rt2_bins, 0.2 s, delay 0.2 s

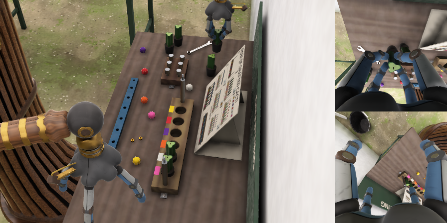R 557 -594 380, 0 0 -100, 0 100 0, 195, tips 0 -110 179, 109 0 179, 0 109 179, -109 0 179. L 793 468 193, 0 0 -100, 75 -67 0, 27, tips 0 24 178, 22 0 179, 0 -22 178, -25 1 178. Base. Camera 859 -1196 1328, -13 69 -71, 99 17 -2

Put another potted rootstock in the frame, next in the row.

0 128 128 128 128 128 128 0 128 128 128 128 128 128 128 128 128 128 128 128 121 93 136 128 128 126 240 128 128 128 128 128 128 128 128 128 128 128 128 128 128 128
